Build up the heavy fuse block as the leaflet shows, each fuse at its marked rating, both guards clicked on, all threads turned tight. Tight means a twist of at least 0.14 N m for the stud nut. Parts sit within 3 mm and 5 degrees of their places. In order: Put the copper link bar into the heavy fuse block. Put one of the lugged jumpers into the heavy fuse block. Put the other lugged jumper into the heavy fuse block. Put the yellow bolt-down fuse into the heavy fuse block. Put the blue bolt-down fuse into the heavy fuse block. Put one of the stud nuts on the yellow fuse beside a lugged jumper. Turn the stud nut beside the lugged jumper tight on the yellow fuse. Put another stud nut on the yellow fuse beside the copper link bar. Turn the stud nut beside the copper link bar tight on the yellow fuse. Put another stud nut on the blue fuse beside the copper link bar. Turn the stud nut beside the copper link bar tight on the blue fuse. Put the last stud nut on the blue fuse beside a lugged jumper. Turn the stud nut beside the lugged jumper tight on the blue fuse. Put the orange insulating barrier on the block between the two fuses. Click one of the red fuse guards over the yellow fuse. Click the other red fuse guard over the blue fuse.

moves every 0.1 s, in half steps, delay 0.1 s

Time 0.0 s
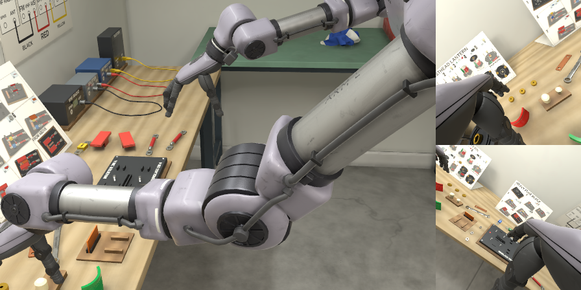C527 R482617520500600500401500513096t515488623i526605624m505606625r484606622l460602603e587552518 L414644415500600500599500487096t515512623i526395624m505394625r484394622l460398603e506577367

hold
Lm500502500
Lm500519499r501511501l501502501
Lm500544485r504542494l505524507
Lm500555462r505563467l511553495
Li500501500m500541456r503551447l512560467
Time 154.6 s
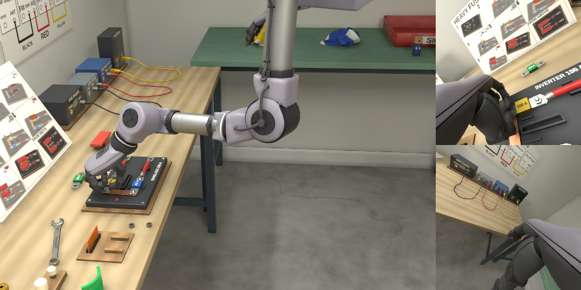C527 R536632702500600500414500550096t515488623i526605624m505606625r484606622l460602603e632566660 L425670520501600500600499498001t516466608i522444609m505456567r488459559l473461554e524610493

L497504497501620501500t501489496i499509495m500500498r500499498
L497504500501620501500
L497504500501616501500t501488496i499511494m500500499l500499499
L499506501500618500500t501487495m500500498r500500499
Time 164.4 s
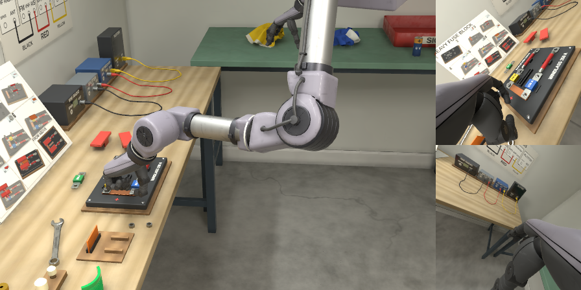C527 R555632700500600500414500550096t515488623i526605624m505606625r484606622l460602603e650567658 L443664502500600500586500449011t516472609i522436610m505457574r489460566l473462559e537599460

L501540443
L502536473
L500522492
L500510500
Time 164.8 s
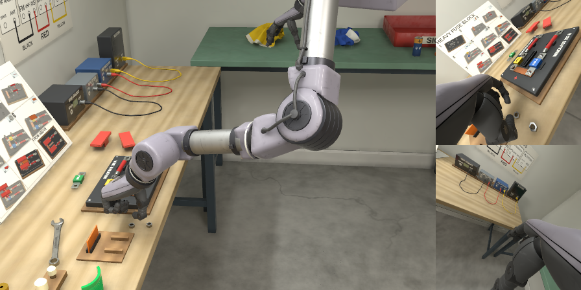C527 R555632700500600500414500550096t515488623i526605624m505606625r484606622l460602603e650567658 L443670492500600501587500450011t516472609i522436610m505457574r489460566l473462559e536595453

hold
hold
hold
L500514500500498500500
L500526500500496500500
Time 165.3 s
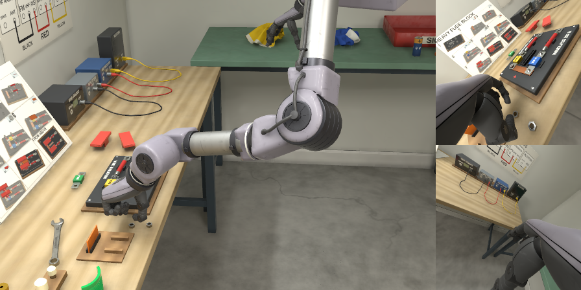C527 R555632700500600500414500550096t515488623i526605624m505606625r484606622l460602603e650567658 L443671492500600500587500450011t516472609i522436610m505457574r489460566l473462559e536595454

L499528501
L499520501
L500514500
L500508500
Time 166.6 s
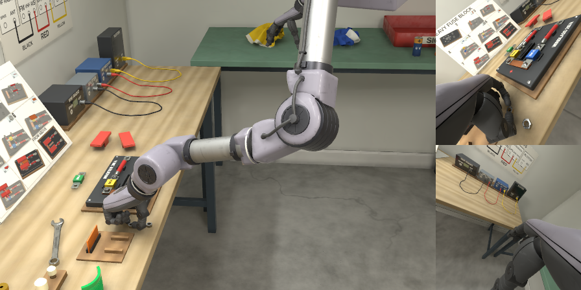C527 R555632700500600500414500550096t515488623i526605624m505606625r484606622l460602603e650567658 L443677492500600500587500451003t516466609i522441610m505457574r489460566l473462559e536598458

Lt500502500i500501500
Lt501499498i500502498m500500499l500500499
Lt501497497i500503497m500500497r500500497l500500497
hold
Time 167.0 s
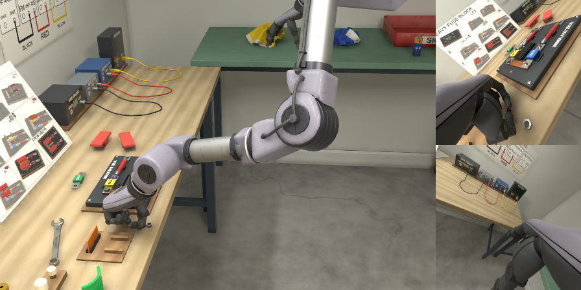C527 R555632700500600500414500550096t515488623i526605624m505606625r484606622l460602603e650567658 L443677492500600500587500451002t516467608i522444610m505456574r489460566l473462559e536598458

Lt500495499i500504498m500500497r500500497
Li500505498m500500497r500500497l500500498
Lm500500497l500500498
Lm500500497r500500497l500500498
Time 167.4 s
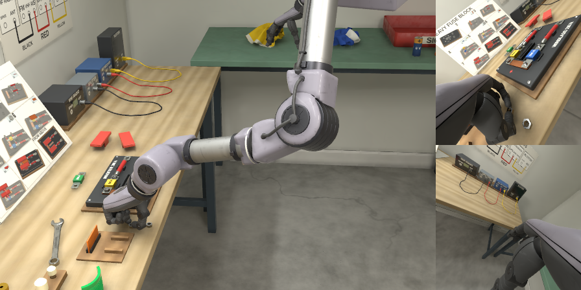C527 R555632700500600500414500550096t515488623i526605624m505606625r484606622l460602603e650567658 L443677492500600500587500451001t516466608i522444609m505456570r489460562l473462556e536598458

Lm500500497r500499497l500499498
L500496500
L500484500m500500497r500499498l500499498
L500460503500490500500
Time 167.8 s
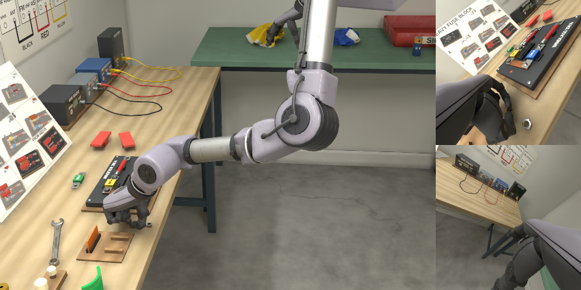C527 R555632700500600500414500550096t515488623i526605624m505606625r484606622l460602603e650567658 L443677492500600500587500451001t515466608i522444609m505456566r488459558l473461554e536598458

L498434507500476500500m500499497r500499498l500499498
L501432516499454499500
L500456525500430500500
L499480534500410500500
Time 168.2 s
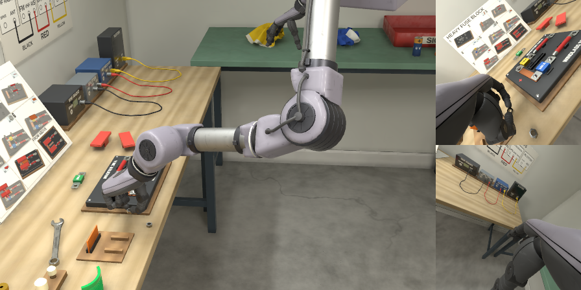C527 R555632700500600500414500550096t515488623i526605624m505606625r484606622l460602603e650566658 L443666493500600500594500466002t515466609i522444609m505456563r488458556l472460551e539596455

L499494534499404501500
L498496532499404501500
L499498534500404500500
L498498535499404499500
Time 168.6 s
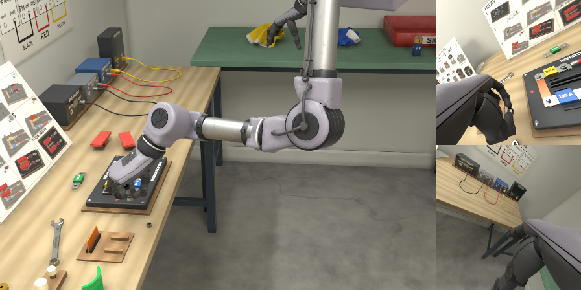C527 R555632700500600500414500550096t515488623i526605624m505606625r484606622l460602603e650567658 L443663500500600500595500531002t515466609i522444609m505455563r488458556l472460551e542607476

L498498535499404499500
L498498535499402499500
L499498534499406499500
L499498534499406499500
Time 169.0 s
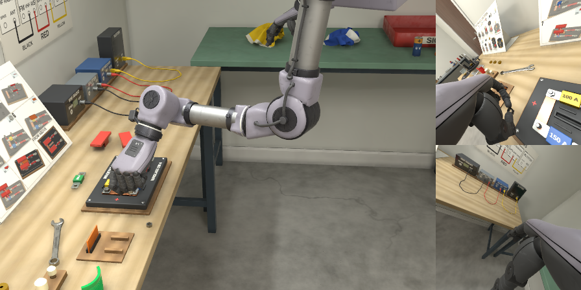C527 R555632700500600500414500550096t515488623i526605624m505606625r484606622l460602603e650567658 L443662506499600501553500584002t515466609i522444609m505455563r488458556l472460551e534610499

L498498535499404499500
L498498535500404497500
L498498535500406497500
L499504531500414497500
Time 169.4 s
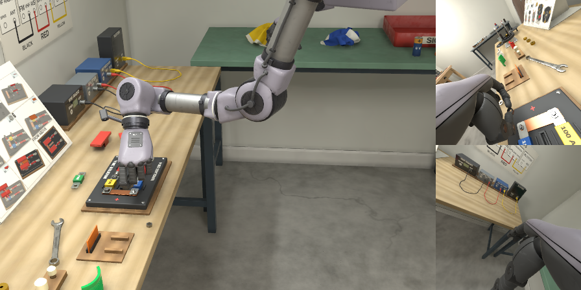C527 R555632700500600500414500550096t515488623i526605624m505606625r484606622l460602603e650567658 L442662513499600500488500599002t515466609i522444609m505455563r488458556l472460551e518606514

L501514527500428497500
L503518517500450497500
L501516507501476499500
L501512501
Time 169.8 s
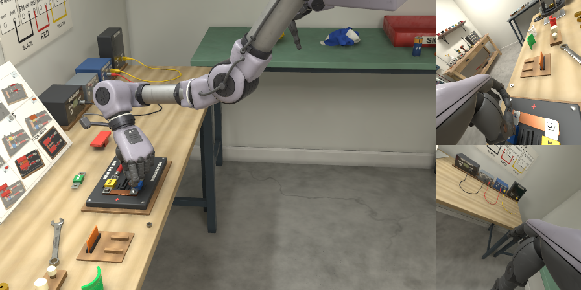C527 R554632700500600500414500550096t515488623i526605624m505606625r484606622l460602603e650567658 L442664518500600499441500581002t515466609i522444609m505455563r488458556l472460551e504598520

L500508500
L499504501
Lt501494497i500504498r500499500l500499500
L500502500
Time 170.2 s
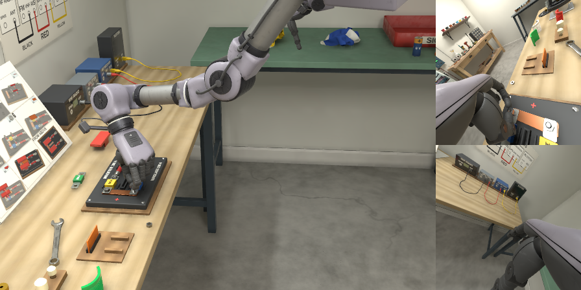C527 R555632700500600500414500550096t515488623i526605624m505606625r484606622l460602603e650567658 L443666518500600500438500579002t515466609i522444609m505455563r488458556l472460551e503598521

hold
hold
hold
hold
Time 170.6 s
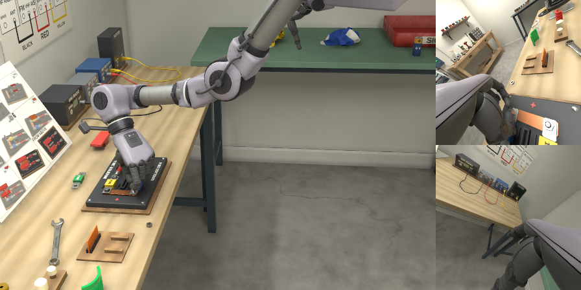C527 R555632700500600500414500550096t515488623i526605624m505606625r484606622l460602603e650567658 L443666518500600500439500579001t515466608i522444610m505455563r488457556l472459551e503598521

hold
L501502499
hold
L503506500
L500506500
L500508500
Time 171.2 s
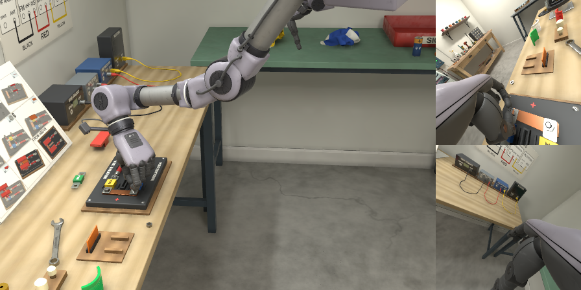C527 R555632700500600500414500550096t515488623i526605624m505606625r484606622l460602603e650567658 L443667518500600500439500579001t515466608i522444610m505455563r488457556l472459551e503598521

L500508500
hold
hold
hold
